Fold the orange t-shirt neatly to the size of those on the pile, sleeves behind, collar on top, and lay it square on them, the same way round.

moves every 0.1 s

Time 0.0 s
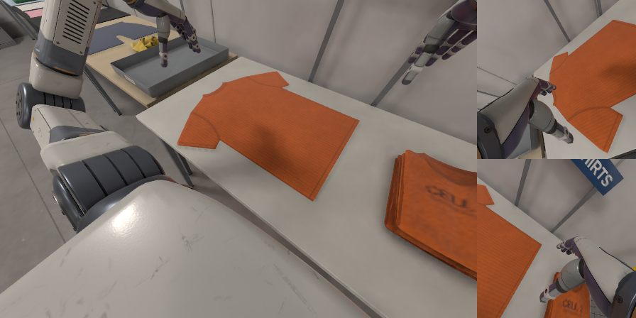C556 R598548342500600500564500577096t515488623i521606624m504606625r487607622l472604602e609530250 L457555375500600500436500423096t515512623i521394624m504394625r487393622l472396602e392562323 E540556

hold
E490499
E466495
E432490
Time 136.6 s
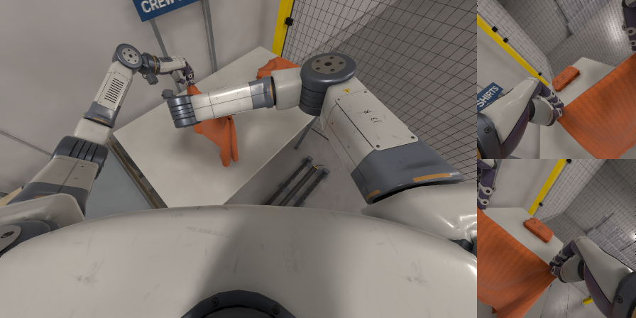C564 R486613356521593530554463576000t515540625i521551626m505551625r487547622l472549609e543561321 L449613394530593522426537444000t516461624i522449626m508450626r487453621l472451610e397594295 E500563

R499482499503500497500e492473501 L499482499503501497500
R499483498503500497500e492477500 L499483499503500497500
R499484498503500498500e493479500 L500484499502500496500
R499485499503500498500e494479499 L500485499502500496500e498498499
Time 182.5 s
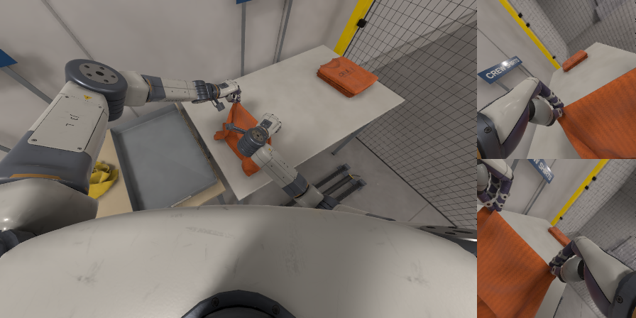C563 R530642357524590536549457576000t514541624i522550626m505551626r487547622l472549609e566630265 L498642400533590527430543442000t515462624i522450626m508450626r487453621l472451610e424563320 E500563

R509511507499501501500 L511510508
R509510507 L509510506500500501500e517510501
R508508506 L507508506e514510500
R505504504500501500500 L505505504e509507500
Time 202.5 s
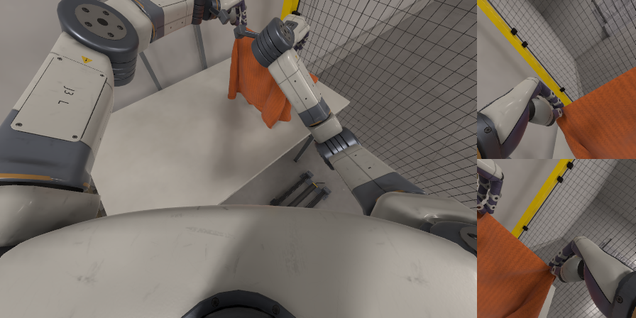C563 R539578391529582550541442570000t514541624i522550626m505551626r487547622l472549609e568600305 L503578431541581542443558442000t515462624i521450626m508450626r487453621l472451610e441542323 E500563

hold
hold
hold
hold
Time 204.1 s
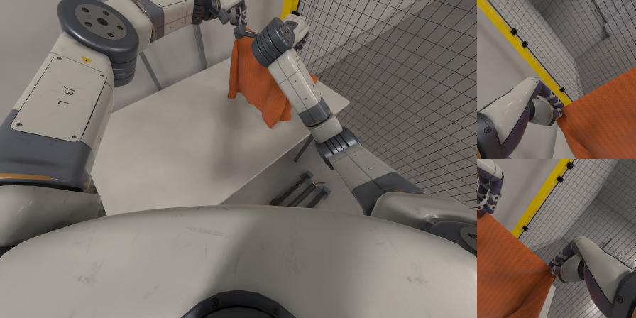C563 R539578391529582550541442570000t514541624i522550626m505551626r487547622l472549609e568600305 L503578431541581542443558442000t515462624i521450626m508450626r487453621l472451610e441542323 E500563

hold
hold
hold
hold
hold
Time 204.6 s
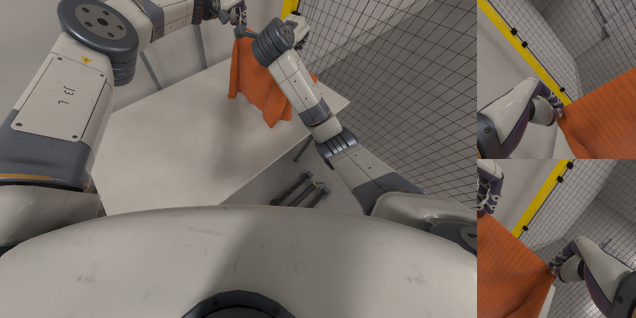C563 R539578391529582550541442570000t514541624i522550626m505551626r487547622l472549609e568600305 L503578431541581542443558442000t515462624i521450626m508450626r487453621l472451610e441542323 E500563

Re513489505
Re525476510
Re531467512
R500500500e528465511
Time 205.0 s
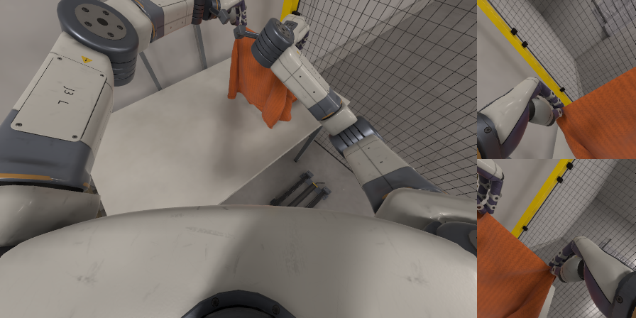C564 R539578391530581550541442570000t514541624i522550626m505551626r487547622l472549609e576592308 L503578431541581542443558442000t515462624i521450626m508450626r487453621l472451610e440542323 E500563

Re526463510
Re523463508
Re520459508
Re517461506
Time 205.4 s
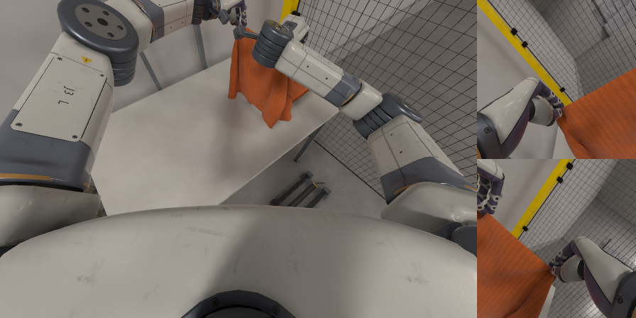C563 R539578391530581550541442570000t514541624i522550626m505551626r487547622l472549609e586577312 L503578431541581542443558442000t515462624i521450626m508450626r487453621l472451610e441542323 E500563

Re513459506
Re511460504
Re509458503
Re504457503
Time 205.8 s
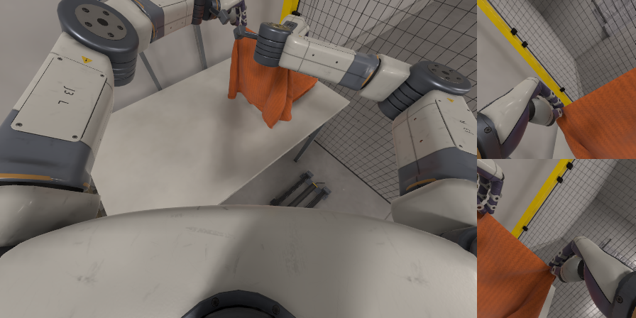C563 R539578391530581550541442570000t514541624i522550626m505551626r487547622l472549609e590560314 L503578431541581542443558442000t515462624i521450626m508450626r487453621l472451610e440542323 E500563

Re503457501
Re499457500 Le500499500
Re495449500
R501498500e493446498
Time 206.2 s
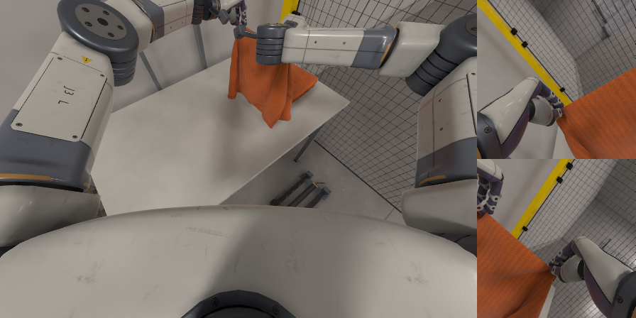C564 R539578391530581550542442570000t514541624i522550626m505551626r487547622l472549609e590543314 L503578431541581542443558442000t515462624i521450626m508450626r487453621l472451610e440542322 E500563

Re490457497
Re487457496
R498501498e486467497 L498502498
R494505495499499500500e489485500 L495506495499500500500
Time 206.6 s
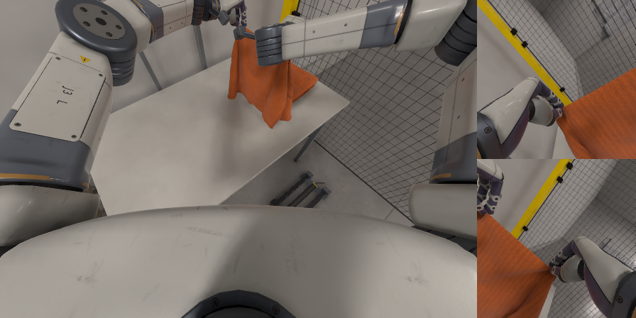C563 R539579391529582550542442570000t514541624i522550626m505551626r487547622l472549609e585527313 L503579430541581541443558442000t515462624i521450626m508450626r487453621l472451610e440542323 E500563

R491509492e494499502 L492509493499500501500
R489510491499499501500e495504503 L490510492499500501500
R489512490 L489511490499501501500
R488513489498500501500 L488512489499501501500
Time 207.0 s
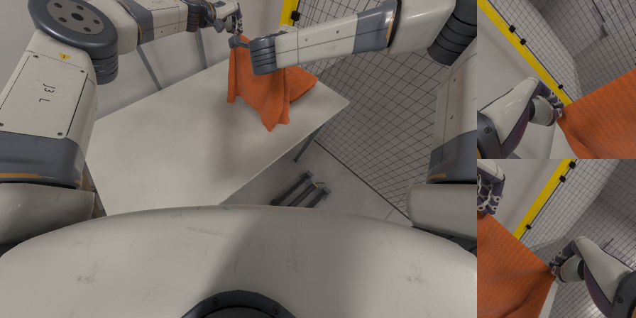C564 R535583387528582549541443571000t514541624i522550626m505551626r487547622l472549609e582527314 L498583427540583540442556441000t515462624i521450626m508450626r487453621l472451610e433541322 E500563

R487513488498499501500 L487513488499500501500
R486513487498499501500 L487514487498500502500
R485514486498499501500 L486514486
R485514486 L485514486498500501500
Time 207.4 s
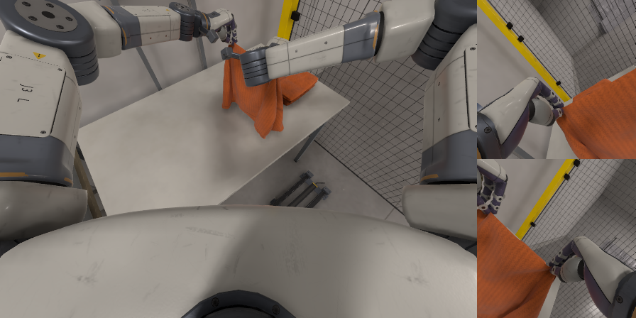C563 R529589382526584547541446573000t514541624i522550626m505551626r487547622l472549609e580530316 L493589421538584539441554440000t515462624i521450626m508450626r487453621l472451610e424540320 E500563

R484515485498499501500e488506505 L483515485498500501500
R482515484498499501500e487505505 L482514484498500502500
R481514483497499501500e486506505 L481514483498500502500
R480514482e486507505 L480514482498500502500
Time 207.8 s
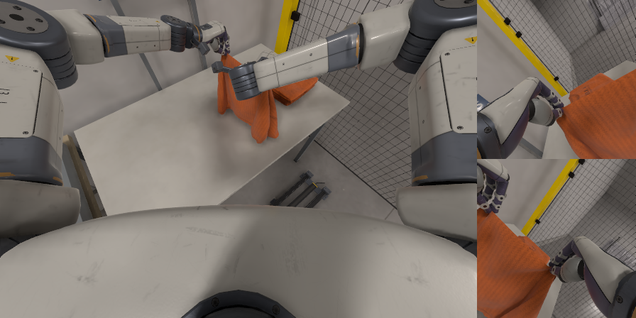C563 R522595375524586545541449576000t514541624i522550626m505551626r487547622l472549609e575533318 L486595415536586536440551439000t515462624i521450626m508450626r487453621l472451610e415540318 E500563

R480513481498499501500 L480514481498500502500
R479514480497499502500 L479513480498500502500
R478514480 L478514479498500502500
R478514480498499501500 L477514480498500502500
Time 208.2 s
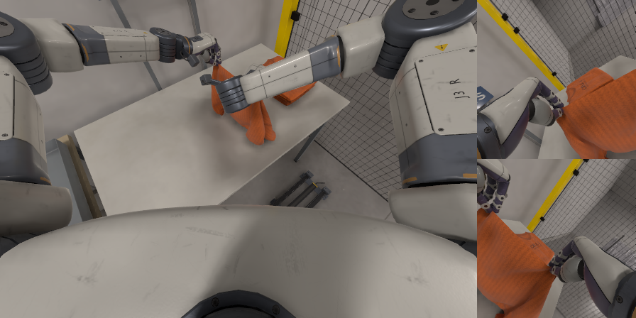C563 R513601367522588543541452577000t514541624i522550626m505551626r487547622l472549609e568537320 L477601407533588534439548437000t515462624i521450626m508450626r487453621l472451610e404540313 E500563

R477515479497499501500e480509504 L477515479498501502500
R477516479497499501500 L477516479498501502500
R478517480497499501500 L478517480497500502500
R478519480497499502500 L479519480497500502500
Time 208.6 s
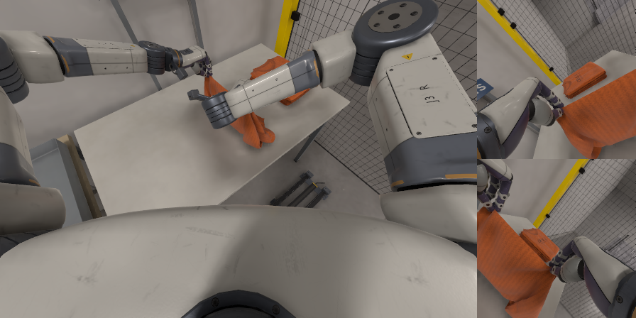C563 R504607359520590539540456580000t514541624i522550626m505551626r487547622l472549609e560541322 L467607398531590531437544436000t515462624i521450626m508450626r487453621l472451610e395541308 E500563

R479520481497499502500 L480520481498500502500
R479522481497499501500 L479522481498500502500
R480523482497499501500e479517501 L479523481497500502500
R480524482498499501500e482518500 L480524481497500502500
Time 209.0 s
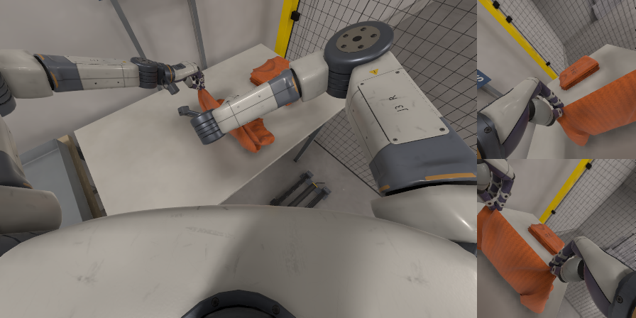C564 R495617351518592536540460582000t514541624i522550626m505551626r487547622l472549609e552550322 L459617390528592529436540435000t515462624i521450626m508450626r487453621l472451610e388545303 E500563

R480525482498499502500e484530498 L481525482498500502500
R481526482497499502500e491540497 L481527483498500502500
R482525484497499501500e492545494 L482524484498500502500
R483527484497498501500e493547492 L482527483497501503500
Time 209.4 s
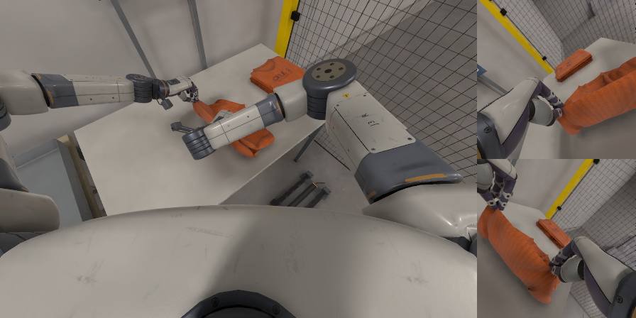C563 R487627344516593533540464584000t514541624i522550626m505551626r487547622l472549609e547564321 L451627383526593526435537434000t515462624i521450626m508450626r487453621l472451610e382549299 E500563

R483525484498498501500e493545489 L483525484
R484525484498499502500e493543487 L483526484498500502500
R483525484497499502500e492541485 L484525485498500502500
R484526485e492540483 L484525485498500502500
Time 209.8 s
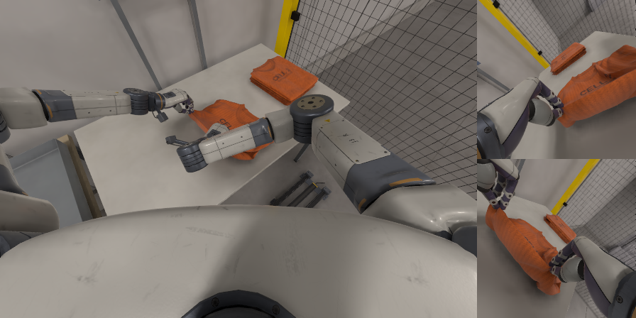C563 R480638337513595529539468586000t514541624i522550626m505551626r487547622l472549609e544581316 L444638377523594523433533433000t515462624i521450626m508450626r487453621l472451610e379554295 E500563

R485525486498499501500e492538481 L485525486498500502500
R486524487498499501500e491530483 L485524486498500502500
R486523487498499501500 L486523487498500502500
R486522487498499501500 L486523488498500502500
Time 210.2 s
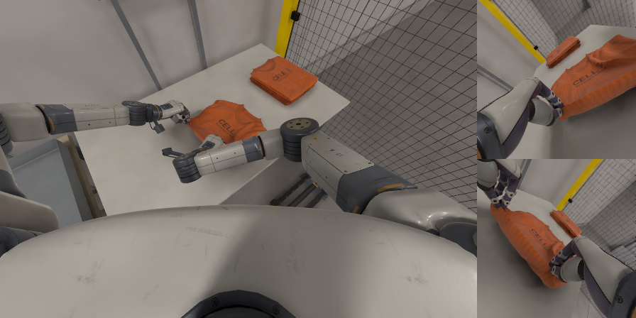C563 R474647332512596527538471587000t514541624i522550626m505551626r487547622l472549609e540593309 L438647371520596521433529432000t515462624i521450626m508450626r487453621l472451610e376559291 E500563

R486522488498499501500 L486521488498500502500
R487522488498499501500 L487521488
R488520489498499501500 L488520489498500501500
R488518489498499502500 L488520489498500501500
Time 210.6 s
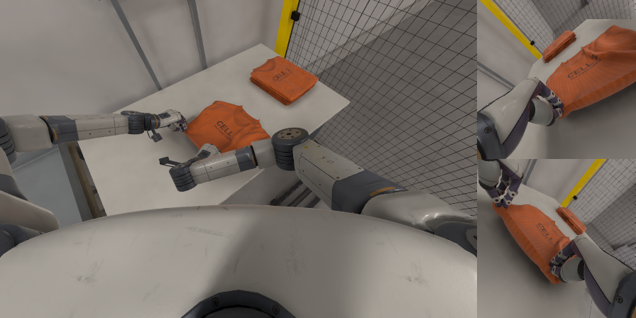C563 R469656327511596524538474589000t514541624i522550626m505551626r487547622l472549609e535598305 L433656367519597518432526431000t515462624i521450626m508450626r487453621l472451610e375564288 E500563

R489518490498499501500e490506492 L489518490499500502500
R490517491498499501500 L490517490499500502500
R490516491498499501500 L491516491
R490515491e494514486 L491515492499500501500
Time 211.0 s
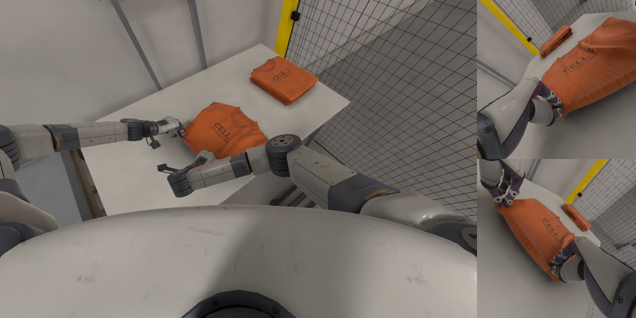C563 R465663323509597522537476590000t514541624i522550626m505551626r487547622l472549609e531601301 L429663363517597517431524431000t515462624i521450626m508450626r487453621l472451610e374568286 E500563

R491514492499499501500e496518483 L491514492499500501500
R493513493e497518482 L492512493499500501500
R495510495499500500500e498513487 L494510494499500501500
R497505497499500500500e499507493
